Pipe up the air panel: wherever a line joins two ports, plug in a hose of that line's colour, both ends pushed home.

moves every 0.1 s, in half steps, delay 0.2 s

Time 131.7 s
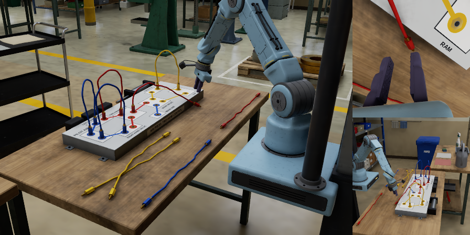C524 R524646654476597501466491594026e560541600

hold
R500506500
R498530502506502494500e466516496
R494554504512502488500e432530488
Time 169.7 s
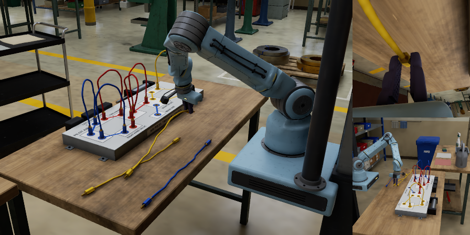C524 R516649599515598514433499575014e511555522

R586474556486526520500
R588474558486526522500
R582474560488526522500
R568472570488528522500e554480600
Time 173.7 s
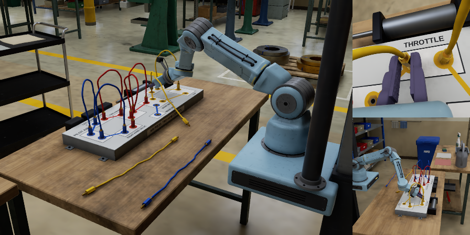C524 R472650676426553542549500587014e522572593

R500516500
hold
hold
hold
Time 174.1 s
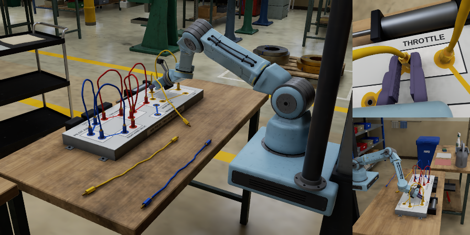C524 R472651676426552542549500587014e522573593

hold
hold
hold
hold
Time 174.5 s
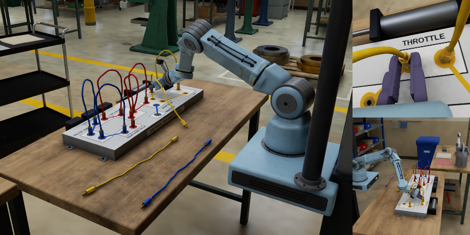C524 R472652676426552542549500587014e521574593

R500518500
R500530500
R500542500
R500550500
R500552500496502494500
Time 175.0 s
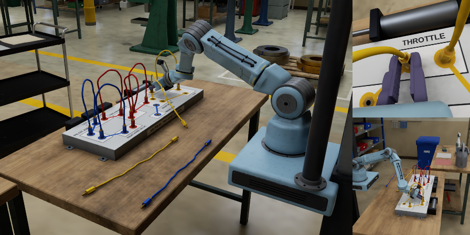C524 R472652676425551542549500587014e521574594

R500548500
R500528498
R500514498
R500502498
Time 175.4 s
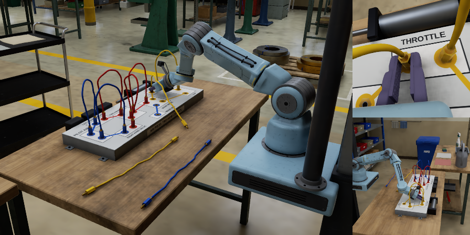C524 R472653676424550543549500587014e521576594

R500494498
R502492498
hold
R502492498
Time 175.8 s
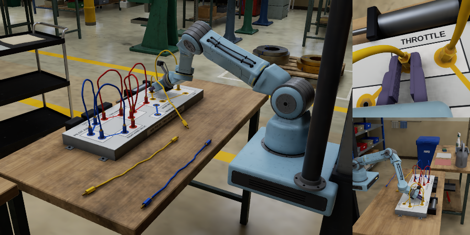C524 R472653676426552542550500587014e521575594

hold
hold
hold
hold
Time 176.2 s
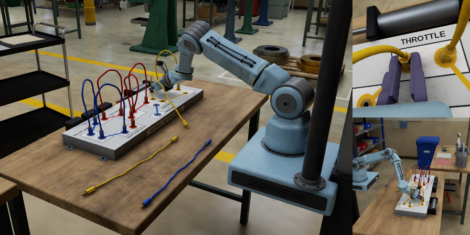C524 R472653676426553542550500587014e521575594

hold
hold
hold
hold
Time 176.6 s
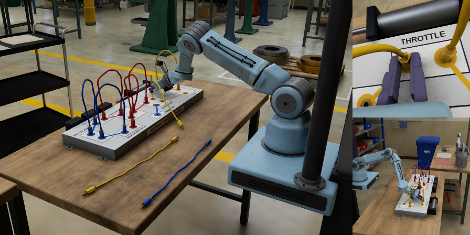C524 R472653676426553542550500587014e521575594

hold
hold
hold
hold
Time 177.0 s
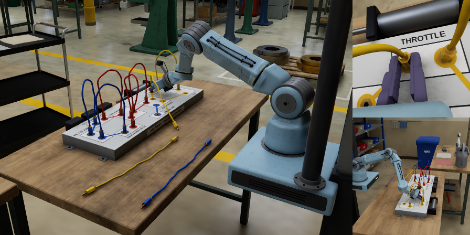C524 R472653676426553542550500587014e521575594

hold
hold
hold
hold
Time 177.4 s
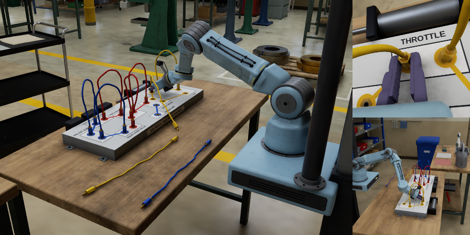C524 R472653676426553542550500587014e521575594

hold
hold
hold
hold
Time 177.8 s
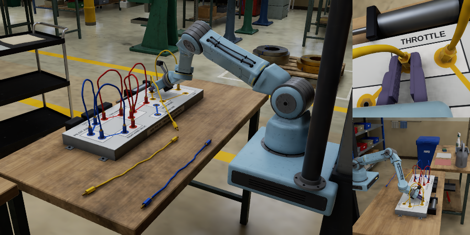C524 R472653676427553542550500587014e521575593

hold
hold
hold
hold
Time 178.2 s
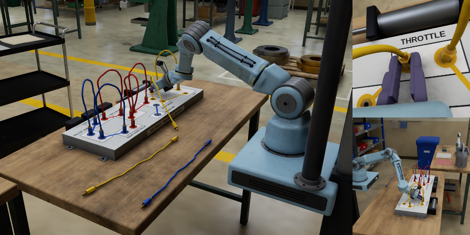C524 R472653676427553542550500587014e521575593

hold
hold
hold
R502492498500500500512
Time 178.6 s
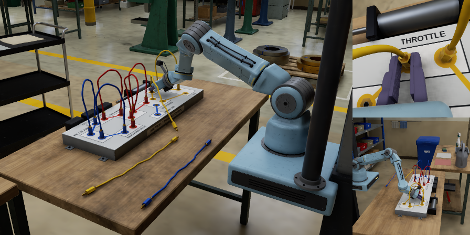C524 R472653676427553542550500587014e521575593

hold
hold
hold
R502496498
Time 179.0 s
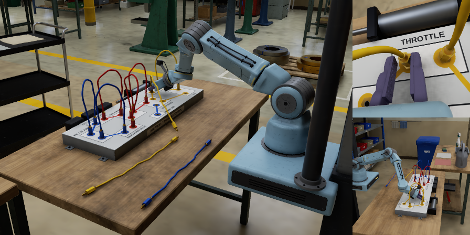C524 R472653676427553542550500587026e521574593

R520486492
R544474484
R572470480
R586474480498504498500
